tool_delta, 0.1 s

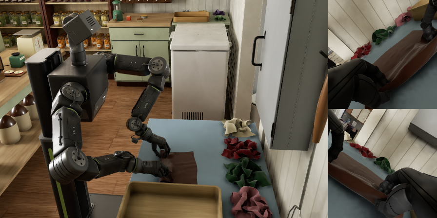R -37 893 1072, 43 88 18, 90 -44 2, 10, tips 13 32 102, 19 53 104, 6 56 104, -8 34 51, -18 33 46. L -35 900 1216, 18 98 -12, -98 19 9, 11, tips 13 -30 103, 20 -54 104, 5 -54 104, -8 -34 54, -18 -33 49. Base. Camera 1675, -1 47 88, 100 3 0

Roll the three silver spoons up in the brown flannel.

R499501502500500500501t500498501i500500501m499497500r499501498l500500499 L499500500500500500489t501486494i499508498m500507497r500500499l501500499 B500500500
